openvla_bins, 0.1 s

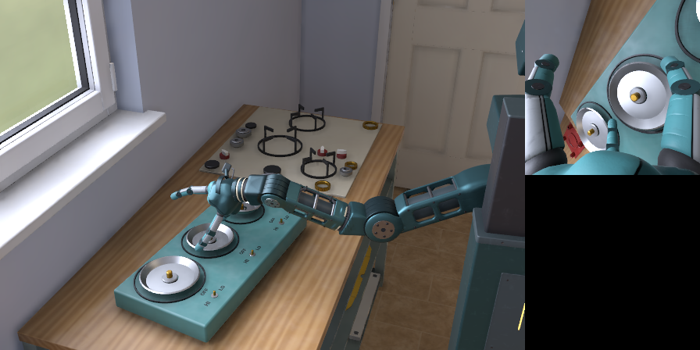R -159 115 1591, -61 55 58, 71 70 8, 148, tips 0 -89 151, 72 41 153, -72 42 153. Base. Camera 1004, -1 -87 -49

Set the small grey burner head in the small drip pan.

128 128 128 128 128 128 255 128 128 128 129 129 127 127 129 127 128 128 128
